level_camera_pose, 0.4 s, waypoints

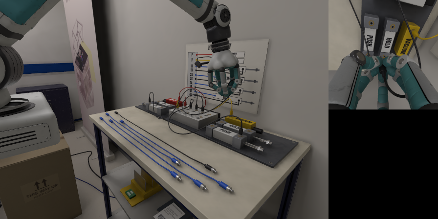R 230 135 634, 22 98 -1, 97 -22 -8, 7, tips 0 -15 143, 11 -4 146, 6 7 144, -7 8 143, -11 -4 147. Base. Camera 324, 0 30 95, 100 1 0
R557534408522598499597478492007t500500500i500500500m500500500r500500500l500500500 B500500500

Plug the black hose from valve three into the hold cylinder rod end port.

R579536398529596502595471505011t500517489i469510474m483476476r517478479l534511472
